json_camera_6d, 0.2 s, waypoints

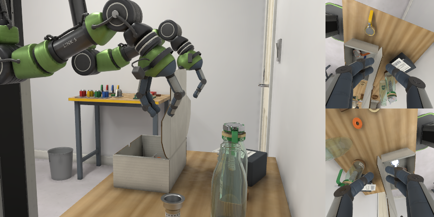R -1 2 767, 11 92 38, -89 -7 44, 26, tips 0 -22 145, 12 21 147, -12 21 147. L 93 -53 1113, -2 99 -11, 100 2 -4, 26, tips 0 22 146, 12 -21 146, -12 -21 147. Base. Camera 362, 0 -99 -16
{"right": {"position": [-0.001, 0.002, 0.767], "rotation": [-0.437, 0.384, -0.813, -0.893, -0.074, 0.445], "gripper": 0.026, "thumb": [0.000, -0.022, 0.145], "index": [0.012, 0.021, 0.147], "middle": [-0.012, 0.021, 0.147]}, "left": {"position": [0.093, -0.053, 1.113], "rotation": [0.038, 0.107, 0.994, 0.999, 0.016, -0.040], "gripper": 0.026, "thumb": [0.000, 0.022, 0.146], "index": [0.012, -0.021, 0.146], "middle": [-0.012, -0.021, 0.147]}, "base": [0.000, 0.000, 0.000]}

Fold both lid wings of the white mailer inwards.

{"right": {"position": [0.001, 0.028, 0.779], "rotation": [-0.442, 0.389, -0.808, -0.889, -0.071, 0.452], "gripper": 0.026, "thumb": [0.000, -0.023, 0.146], "index": [0.012, 0.021, 0.147], "middle": [-0.012, 0.021, 0.147]}, "left": {"position": [0.091, -0.024, 1.111], "rotation": [0.046, 0.105, 0.993, 0.999, 0.009, -0.048], "gripper": 0.026, "thumb": [0.000, 0.022, 0.145], "index": [0.012, -0.021, 0.146], "middle": [-0.012, -0.021, 0.146]}, "base": [0.000, 0.000, 0.000]}
